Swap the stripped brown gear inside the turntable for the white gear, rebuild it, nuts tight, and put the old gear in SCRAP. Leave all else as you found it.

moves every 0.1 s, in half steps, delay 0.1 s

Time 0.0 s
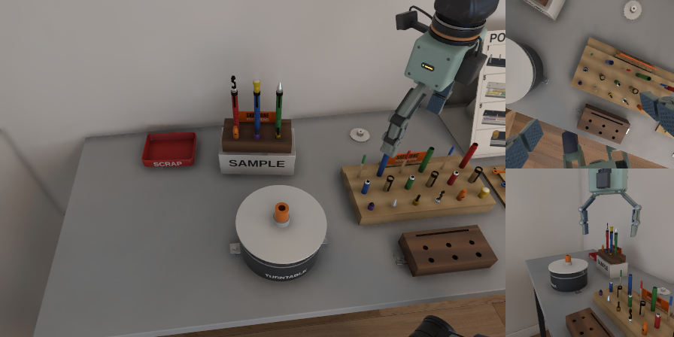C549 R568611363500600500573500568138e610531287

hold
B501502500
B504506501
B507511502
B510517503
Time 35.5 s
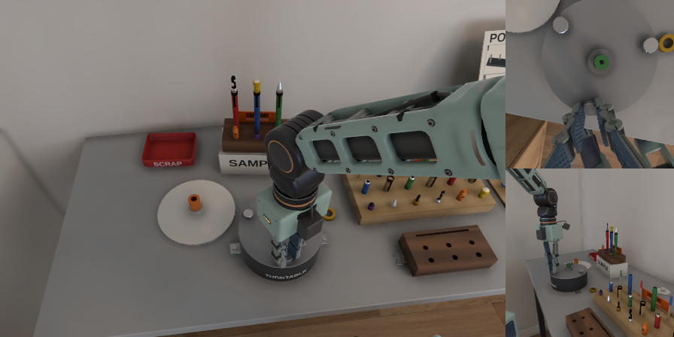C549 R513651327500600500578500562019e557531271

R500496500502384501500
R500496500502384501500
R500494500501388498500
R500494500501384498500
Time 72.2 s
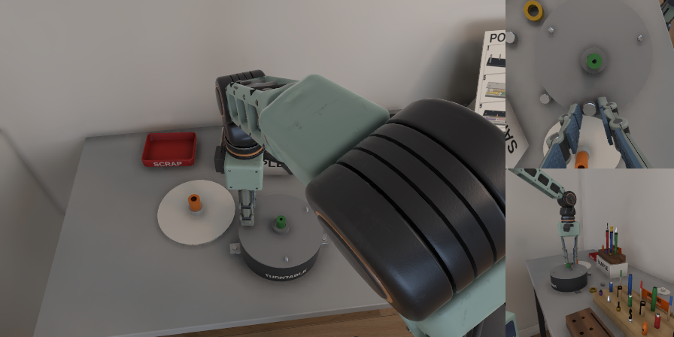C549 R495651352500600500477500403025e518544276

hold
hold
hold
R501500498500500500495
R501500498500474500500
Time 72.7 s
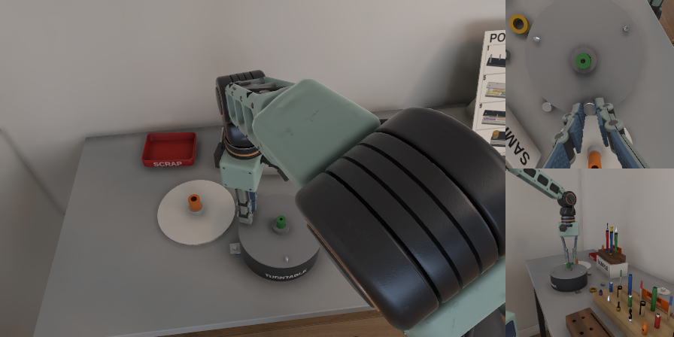C549 R495651352500600500472500404019e518544276

R501500498500426497500
R501500498500392497500
R501500498500382500500
R500500500499380502500
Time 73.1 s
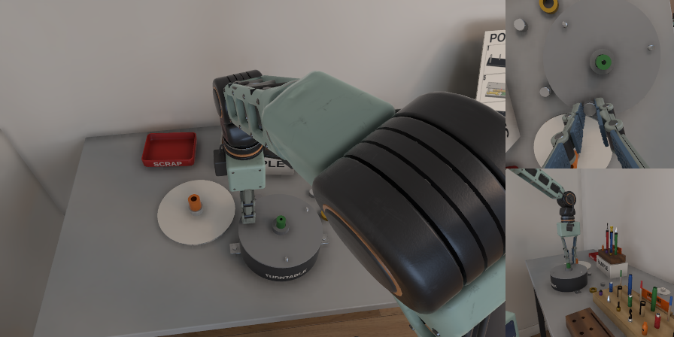C549 R495651352501600501529500404019e523541279

R500500500499380502500
R500500500500382500500e518494513
R500500500500384500500
R498500499500382500500
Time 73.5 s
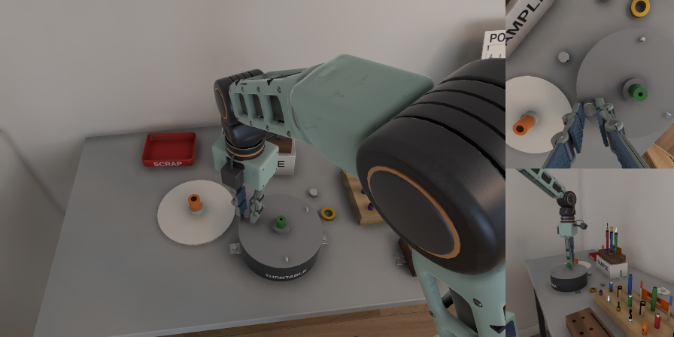C549 R495651352500600500589500454019e527540281

R498500499500382500500
R497500500500382500500
R497500500500382500500
R497500500500382500500
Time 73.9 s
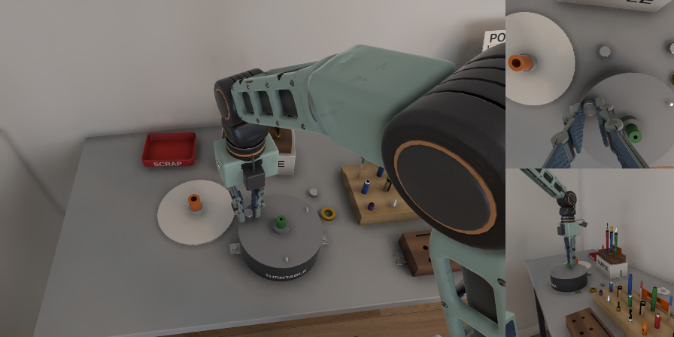C549 R495651352500600500591500541019e532539284

R497500500500384500500
R496500499500384500500
R496500499502380501500
R496500499502380501500
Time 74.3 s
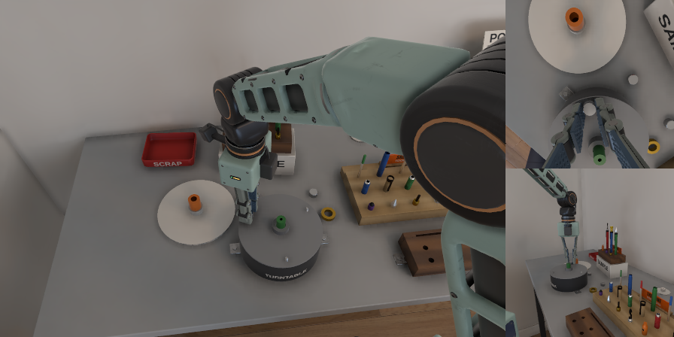C549 R495651352500600500526500596019e535538287

R496498499500380500500
R497498497500382500500e507500504
R497498497499382502500
R495498496499382502500
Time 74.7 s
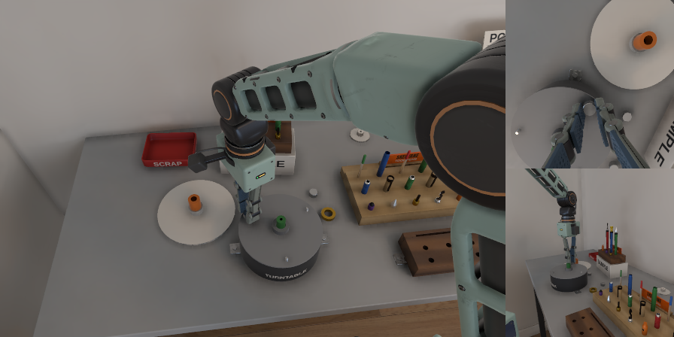C549 R495651352501600500441500580019e538538289

R495498496500382500500
R495498496502408501500
R497498497499454502500
hold
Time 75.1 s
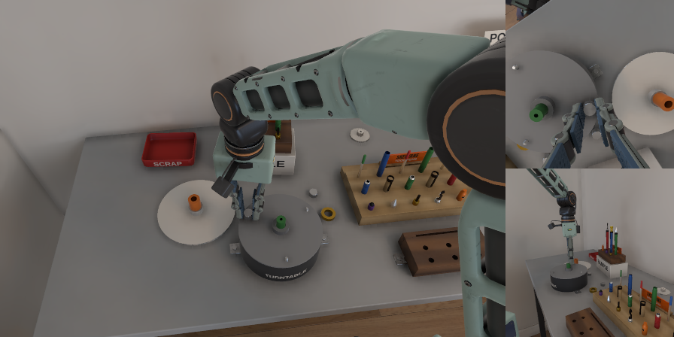C549 R495651352501600501401501512019e540538291

hold
R500500500500500500500
hold
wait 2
R498500499500506500510
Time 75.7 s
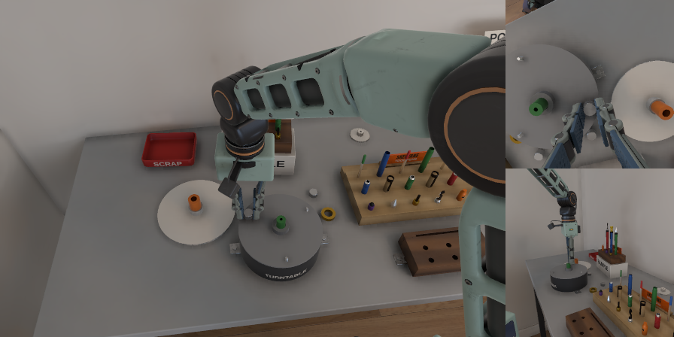C549 R495651352501600500400501506019e541538291

R498498496500518500508
R498498496500556500500
R500500500500596500500
R502502501499612502500
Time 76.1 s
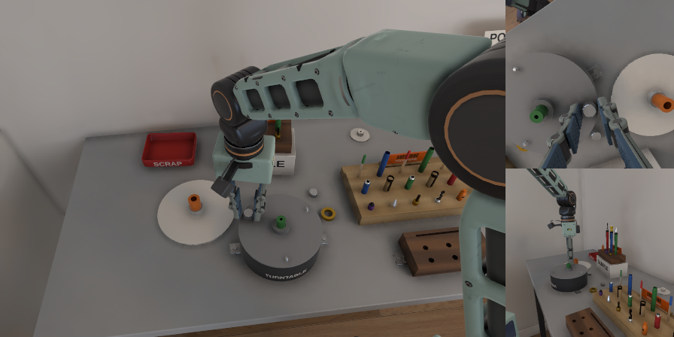C549 R495651352500600500404500526027e540538291

R500502500499616502500
R500500500500618500500
R500500500500618500500
R500500500500620500500
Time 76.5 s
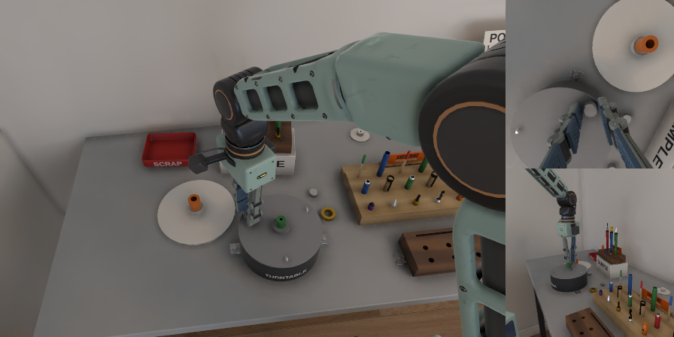C549 R495651352500600500468500595027e537538288

R500500500498616499500
R500500500498616499500
R500500500500618500500
R500500500500616500500
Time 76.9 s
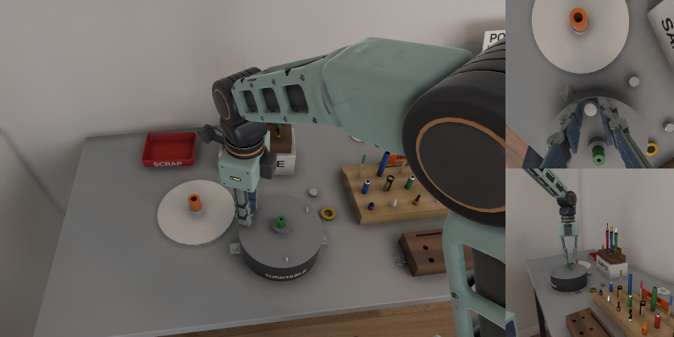C549 R495651352500600500553500585027e534538286

R500500500500618500500e479504485
R500500500500616500500
R500500500500618500500
R502500501500616500500
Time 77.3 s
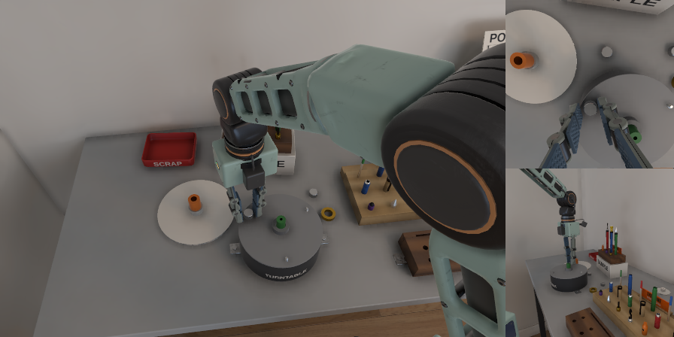C549 R495651352500600500599500512027e530539283

R500500500500618500500
R500500500500616500500
R500500500500616500500
R500500500500618500500
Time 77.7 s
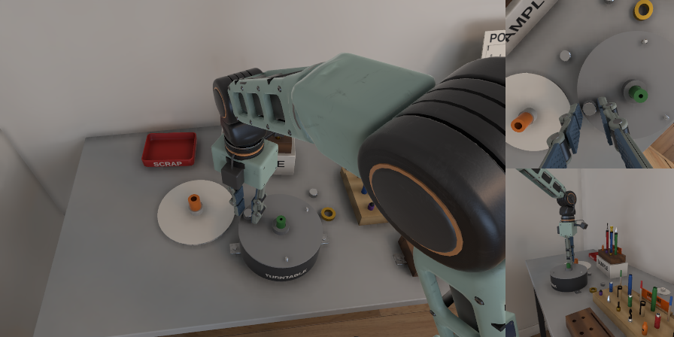C549 R495651352500600500579500439027e527540281

R500500500500618500500e470510480
R500502500500620500500
R500502500500610500488
R502500501500568500500
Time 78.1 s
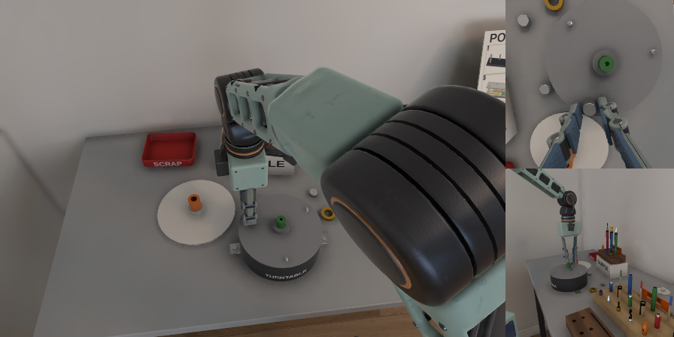C549 R495651352500600500502500400027e521542278

hold
hold
hold
R500500500501500498495
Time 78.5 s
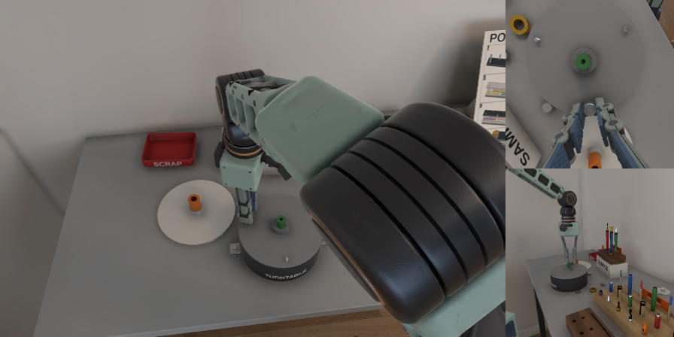C549 R495651352500600499472499404019e518543277

R500500500501492498500
R500500500500450500500
R500500500500406500500
R500500500500388500500
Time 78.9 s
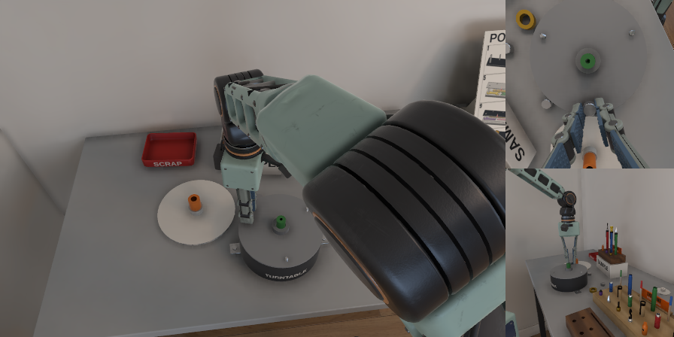C549 R495651352501600500488500401019e520543277

R500500500499384502500
R498500499499384502500
R498498499500380500500
R498498499500382500500
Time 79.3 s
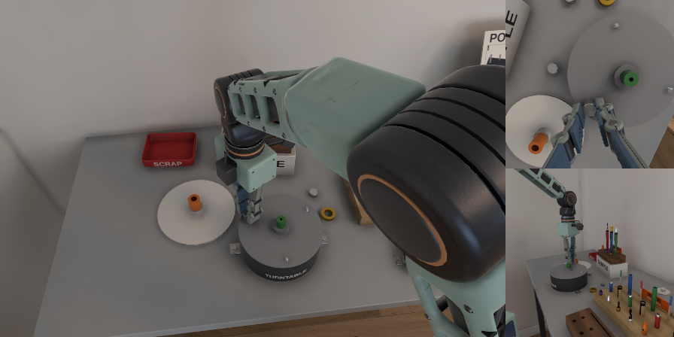C549 R495651352500600500576500435019e528540282

R498498499500380500500
R498498499500382500500e515496510
R498498499498382499500
R498498499498384499500
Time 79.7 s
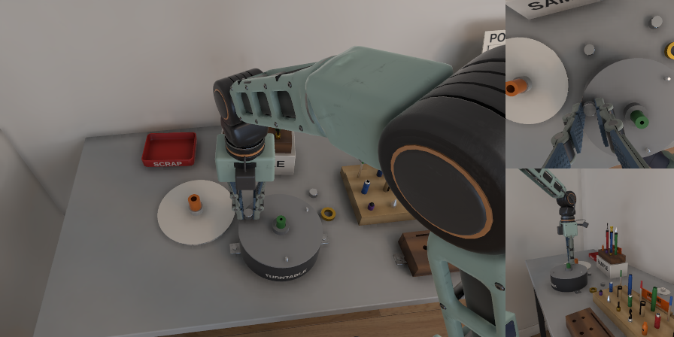C549 R495651352500600501600500509019e531539284

R498498499500384500500
R498498499500380500500
R498498499500380500500
R498498499500380500500
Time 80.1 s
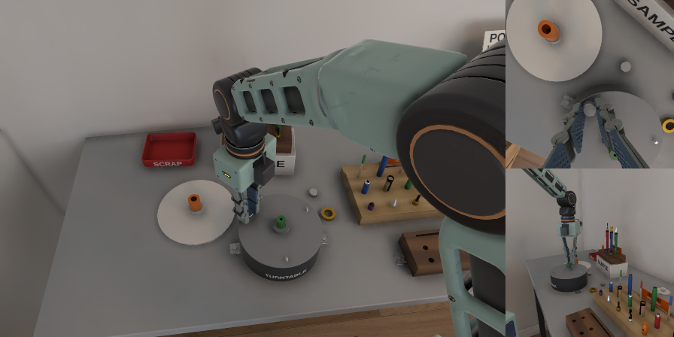C549 R495651352500600500547500588019e535538287

R498498499500382500500
R498498499500380500500
R498498499500382500500
R498498499500380500500e509500505
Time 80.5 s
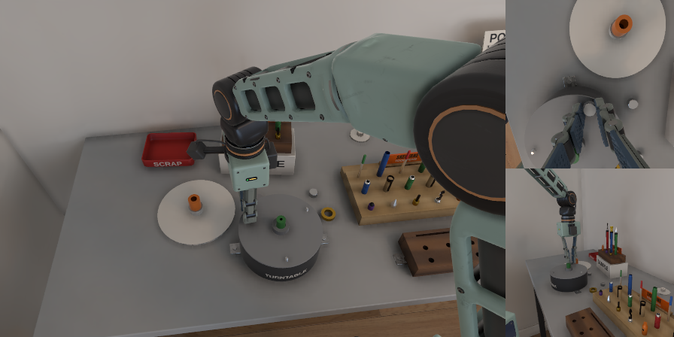C549 R495651352500600500471500596019e538538289

R498498499500382500500
R497498497500382500500
R497498497500388500510
R497498497499434502508
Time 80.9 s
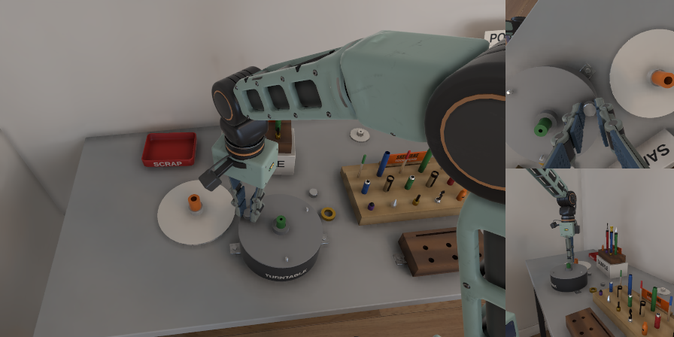C549 R495651352500600500407500537019e540538290

R498498499499490502500
R502500501500552500500
R502500501500596500500
R500500500500614500500
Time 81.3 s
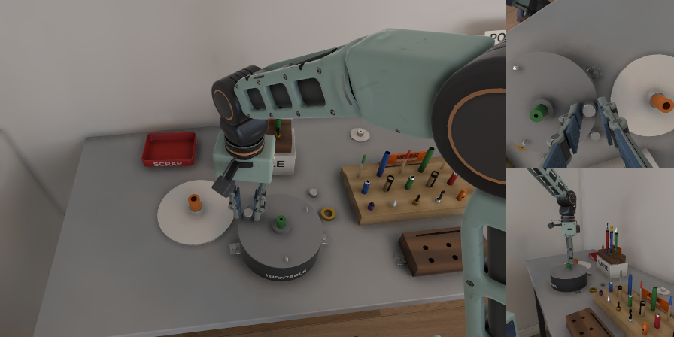C549 R495651352500600500403500526027e541538291

R500502500500616500500
R500502500500620500500
R500500500499616502500
R500500500499616502500
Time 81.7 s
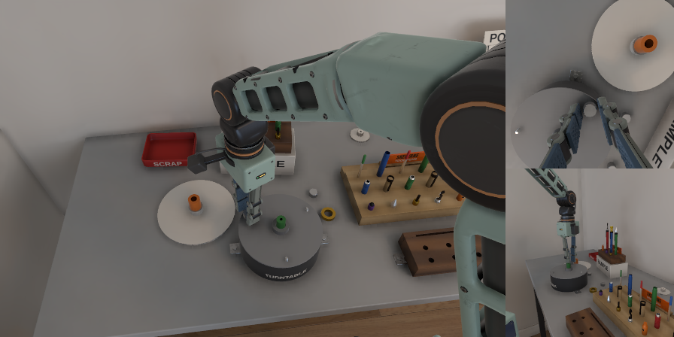C549 R495651352500600500458500591027e538538289

R502500501498616499500
R500500500498616499500e479502488
R500500500500618500500
R501500498500616500500
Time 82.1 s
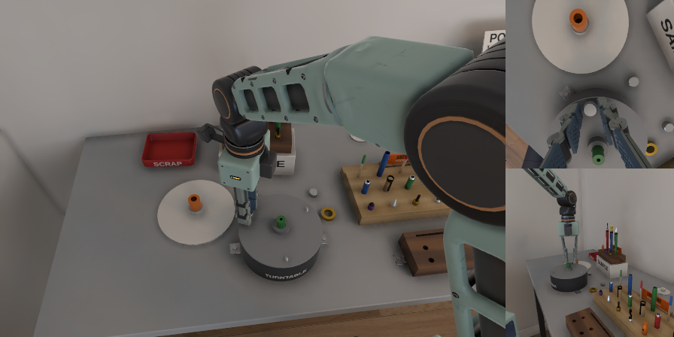C549 R495651352500600500544500590027e535538287

R502500501500618500500
R500500500500618500500
R500500500500616500500
R501500498500618500500
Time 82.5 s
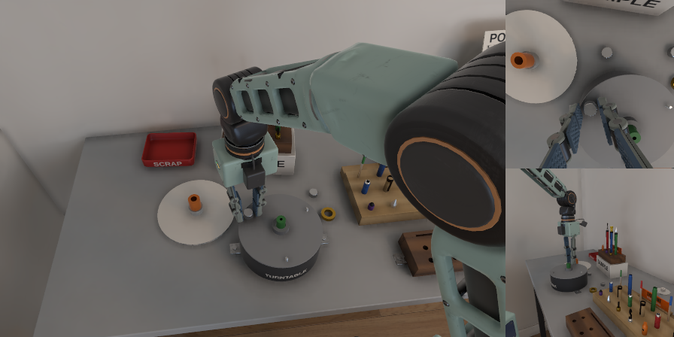C549 R495651352500600500599500512027e530539284

R500500500500616500500
R500500500500616500500e474508484
R500500500500618500500
R500500500500614500500
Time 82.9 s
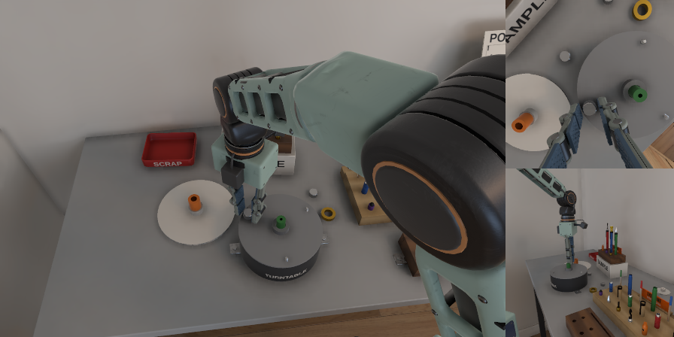C549 R495651352500600500579500438027e527540281

R502500501502616501500
R500502500500616500500
R500502500500610500500
R499500502500566500500
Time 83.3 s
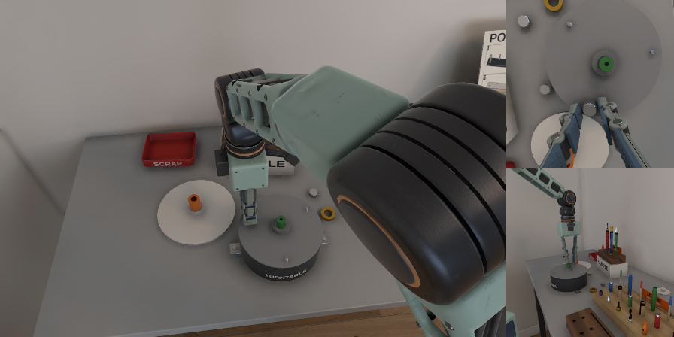C549 R495651352500600500502500400027e521542278

R500500500500522500500
hold
hold
R500500500500500500484
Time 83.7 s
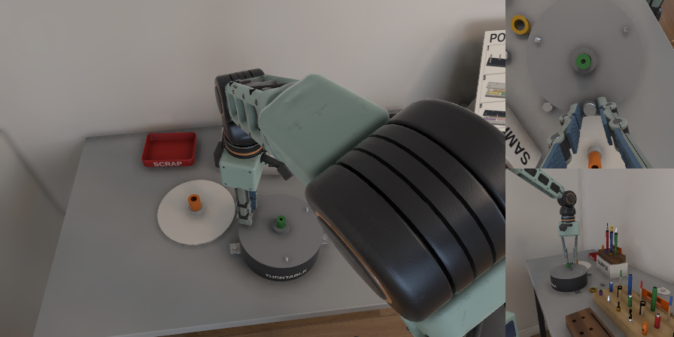C549 R495651352500600500472500404027e519543277

hold
hold
hold
hold
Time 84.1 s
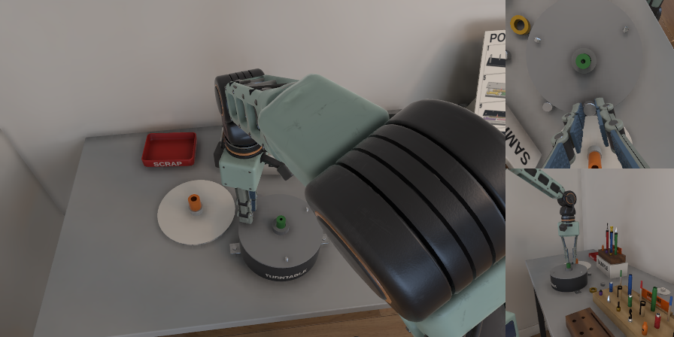C549 R495651352500600500472500404019e519543277

hold
R501500498500492500500
R501498498500452500500
R500498500500408500500
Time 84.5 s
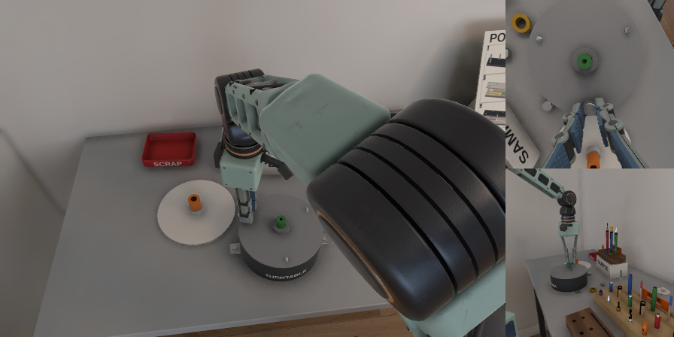C549 R495651352500600500479500402019e519543277

R500498500500390500500
R500498500500386500500
R500498500500386500500e522492511
R500498500500386500500
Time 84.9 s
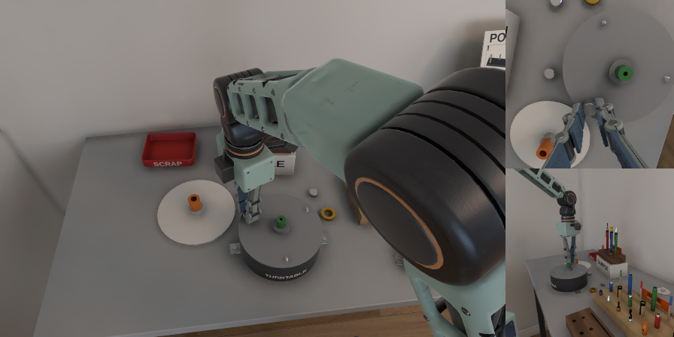C549 R495651352500600500557500418019e525541280

R500498500500386500500
R498496499500386500500
R498496499500386500500
R498496499500386500500
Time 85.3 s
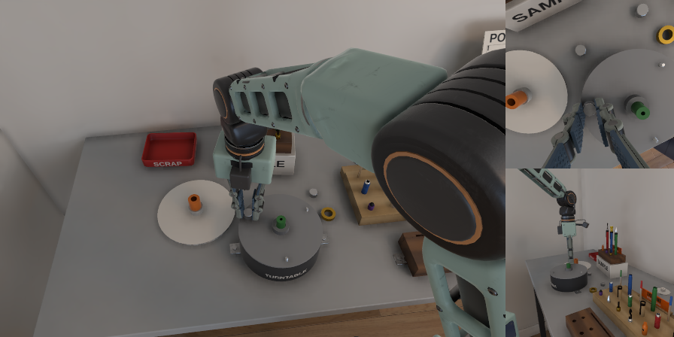C549 R495651352500600500600500490019e530539283

R498496499500384500500
R498496499500386500500
R498496499500384500500
R498496499500386500500
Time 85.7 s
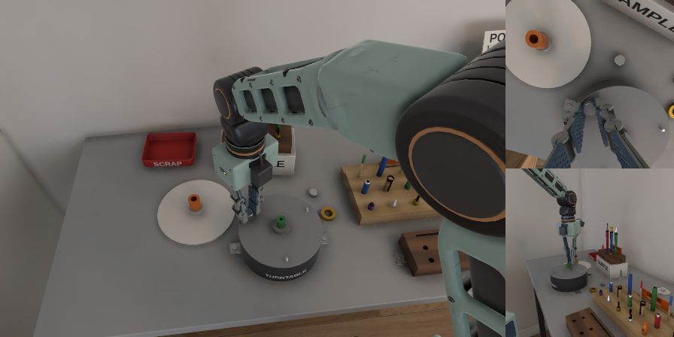C549 R495651352500600500571500570019e534538286

R498494499500388500500
R498494499500386500500e509498505
R497494497500386500500
R497494497502386501500
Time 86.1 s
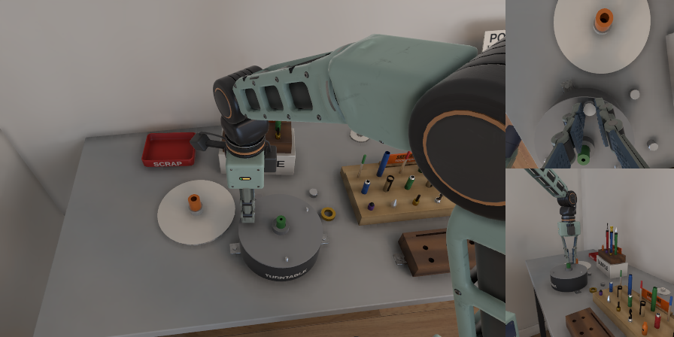C549 R495651352500600500483500599019e537538288

R497494497502386501500
R497494497500384500500
R497494497500386500500
R497494497502386501500
